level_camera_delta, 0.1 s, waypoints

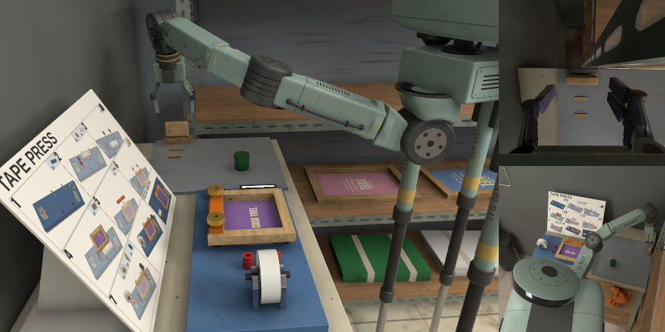R -222 337 1149, 0 98 21, 100 -2 9, 88. Base. Camera 1311, 0 42 91, 100 0 0

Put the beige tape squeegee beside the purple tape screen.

R496507508501502502500 B500500500
